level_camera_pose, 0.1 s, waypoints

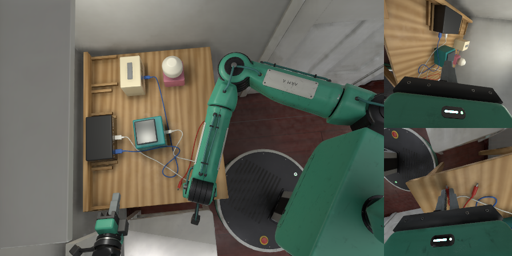R 24 944 -24, 0 100 0, -100 0 -2, 8. L -232 772 -46, -7 56 83, -5 -83 55, 0. Base. Camera 977, 0 98 22, 100 0 0
R506736244500600500400500498008 L442693239493556583495417555000 B500500500

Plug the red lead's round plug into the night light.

R507737244501600500400501500000 L442693239493557582495418557000
